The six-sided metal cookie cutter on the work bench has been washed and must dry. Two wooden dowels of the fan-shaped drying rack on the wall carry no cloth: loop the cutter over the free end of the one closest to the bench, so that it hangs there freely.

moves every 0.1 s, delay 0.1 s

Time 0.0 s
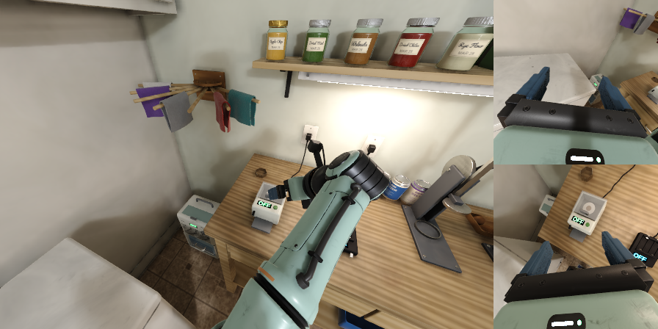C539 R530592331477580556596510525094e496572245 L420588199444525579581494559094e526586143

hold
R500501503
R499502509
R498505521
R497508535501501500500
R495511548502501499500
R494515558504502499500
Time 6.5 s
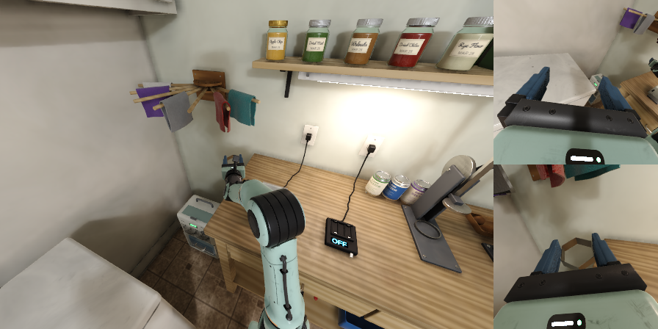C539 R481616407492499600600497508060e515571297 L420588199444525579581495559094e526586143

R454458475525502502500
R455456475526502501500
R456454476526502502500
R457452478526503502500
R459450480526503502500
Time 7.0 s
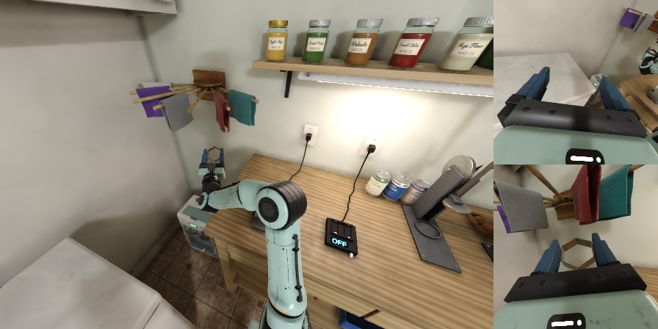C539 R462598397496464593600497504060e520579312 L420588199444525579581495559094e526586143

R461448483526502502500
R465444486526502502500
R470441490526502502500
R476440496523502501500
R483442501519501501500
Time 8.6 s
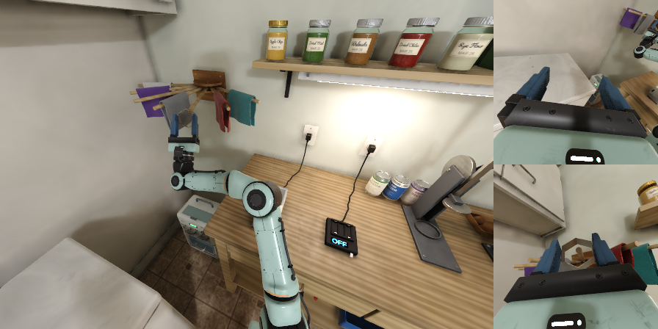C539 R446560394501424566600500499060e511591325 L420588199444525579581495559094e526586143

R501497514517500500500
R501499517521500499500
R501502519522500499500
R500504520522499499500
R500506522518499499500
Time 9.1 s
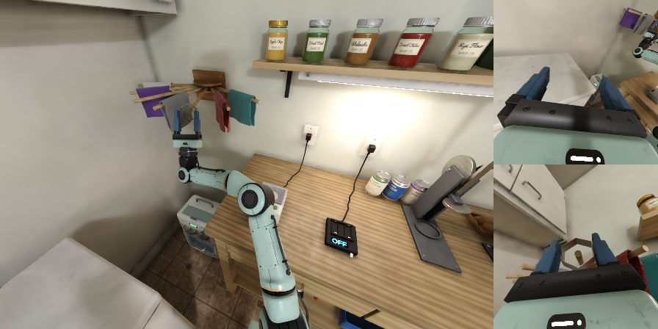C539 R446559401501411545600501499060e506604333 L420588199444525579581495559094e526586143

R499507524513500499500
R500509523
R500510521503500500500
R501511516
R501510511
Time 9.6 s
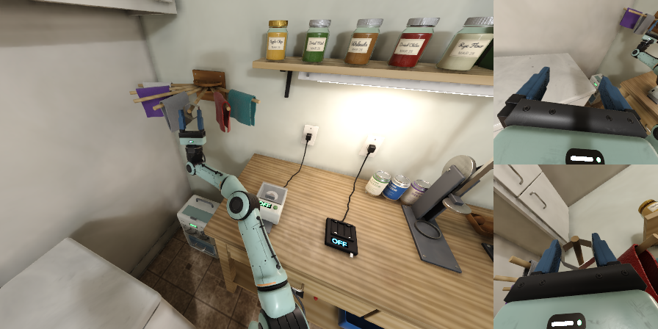C539 R446562409500405531600500499060e498616337 L420588199444525579581495559094e527586143

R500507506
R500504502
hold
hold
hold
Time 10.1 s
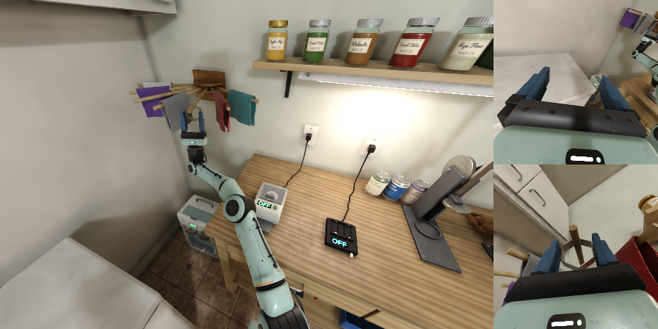C539 R446564412500405531600500499060e495621337 L420588199444525579581495559094e526586143

R500500500500500500534
hold
hold
hold
hold
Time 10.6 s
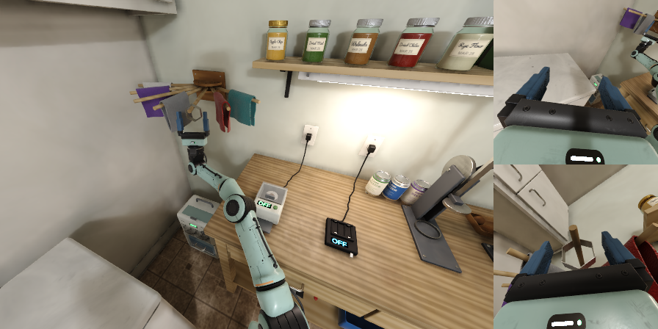C539 R446564412500405531600500499094e495621337 L420588199444525579581495559094e526586143

R500501496
R500504490
R500508479
R500513469
R500517457
R500520449
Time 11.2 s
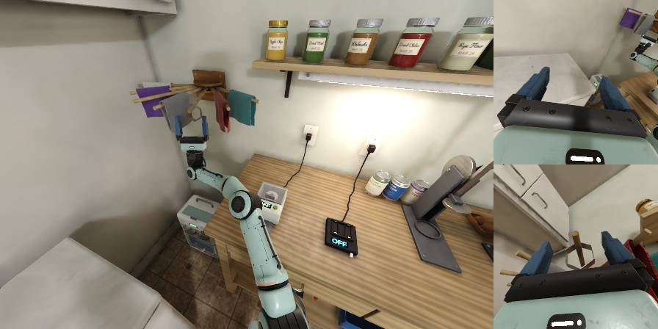C539 R446568403500405531600500499094e502613337 L420588199444525579581495559094e526586143

R499520448
R500519454e514483494
R500514465
R500510476
R500505487
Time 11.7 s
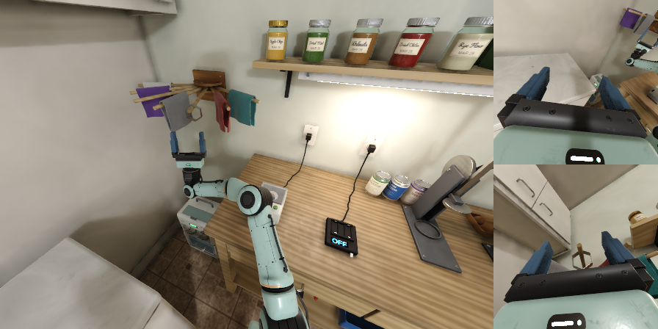C539 R446575386500405531600500499094e508605334 L420588199444525579581495559094e526586143

hold
hold
hold
hold
hold
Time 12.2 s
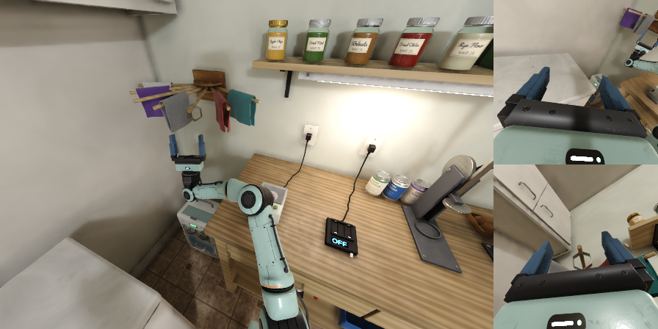C539 R446575384500405531600500499094e508605334 L420588199444525579581495559094e526586143

hold
hold
hold
hold
hold
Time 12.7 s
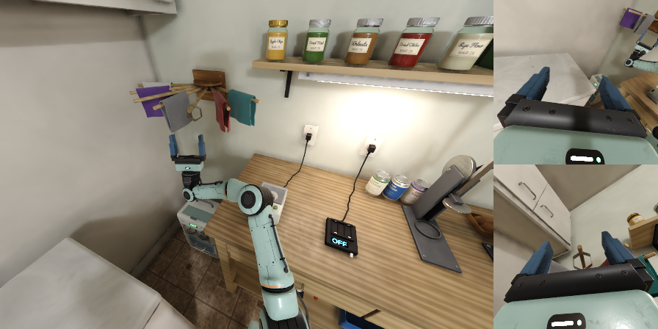C539 R446575384500405531600500499094e508605334 L420588199444525579581495559094e526586143

done
